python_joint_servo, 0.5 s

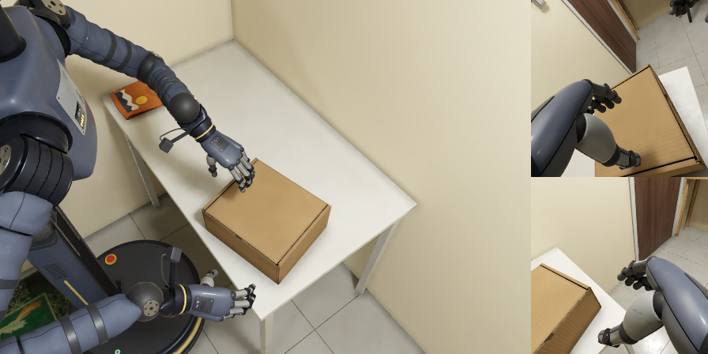R joints -55 48 18 129 8 -24 101, 374 -346 1001, 45 54 -71, 76 -65 0, 80, tips 15 -1 124, 21 94 125, 3 94 125, -13 95 122, -27 96 107. L joints 38 18 -67 116 23 -73 31, 428 -81 1027, 6 -8 -99, -67 73 -10, 80, tips 15 1 125, 21 -94 125, 4 -94 125, -13 -95 122, -28 -94 107. Torso joints 864. Base. Camera 347 -730 1933, 16 56 -81, 96 -27 0
right.servo_j([-0.967, 0.840, 0.311, 2.259, 0.133, -0.415, 1.764])
right.gripper.move(0.080)
right.move_thumb(0.015, -0.001, 0.124)
right.move_index(0.021, 0.094, 0.125)
right.move_middle(0.003, 0.094, 0.125)
right.move_ring(-0.013, 0.095, 0.122)
right.move_little(-0.027, 0.096, 0.107)
left.servo_j([0.661, 0.311, -1.162, 2.028, 0.398, -1.274, 0.535])
left.gripper.move(0.080)
left.move_thumb(0.015, 0.001, 0.125)
left.move_index(0.021, -0.094, 0.125)
left.move_middle(0.004, -0.094, 0.125)
left.move_ring(-0.013, -0.095, 0.122)
left.move_little(-0.028, -0.094, 0.107)
torso.move(0.864)
base.move(0.000, 0.000, 0.000)

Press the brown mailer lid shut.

right.servo_j([-1.065, 0.911, 0.428, 2.228, 0.194, -0.348, 1.800])
right.move_index(0.021, 0.094, 0.126)
right.move_middle(0.004, 0.094, 0.125)
left.servo_j([0.608, 0.438, -1.123, 2.221, 0.375, -1.370, 0.612])
left.move_thumb(0.015, 0.000, 0.125)
left.move_little(-0.028, -0.096, 0.107)
